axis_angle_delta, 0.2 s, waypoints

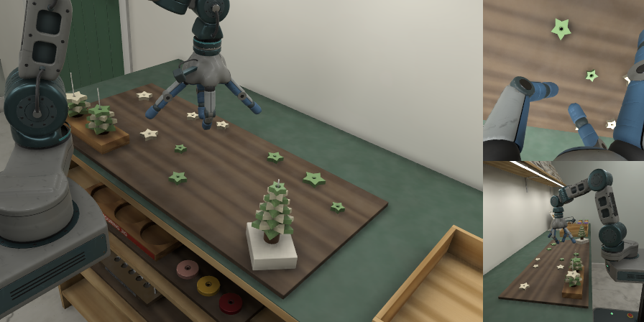R 474 -22 127, -1 1 -100, 56 83 0, 29, tips 0 -24 158, 124 0 138, 0 24 157, -124 0 139. Base. Camera -202 -710 639, 64 54 -54, 67 -74 6

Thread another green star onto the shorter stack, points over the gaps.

position: 2.6 -4.8 -1.2; rotation: -0.86 -0.49 0.14 0.4; gripper: 2.9; thumb: 0.0 0.0 -0.1; index: 0.0 0.0 0.0; middle: 0.0 0.0 0.0; ring: 0.0 0.0 0.0
base: 0.0 0.0 0.0
